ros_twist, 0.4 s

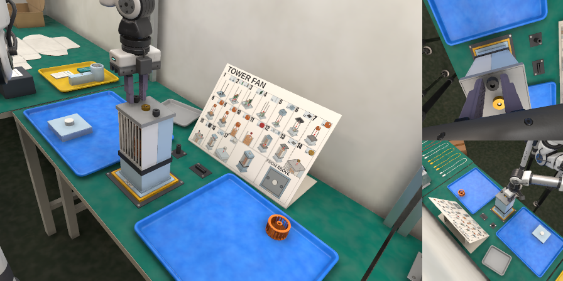R 546 -60 252, 0 1 -100, 97 -26 0, 25. Base. Camera 36 -550 607, 74 38 -56, 52 -84 13

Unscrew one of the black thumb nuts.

twist: {linear: {x: 0.000, y: 0.001, z: -0.001}, angular: {x: 0.01, y: -0.02, z: -2.05}}
gripper: {position: 0.025}
cmd_vel: {linear: {x: 0.000, y: 0.000}, angular: {z: 0.000}}
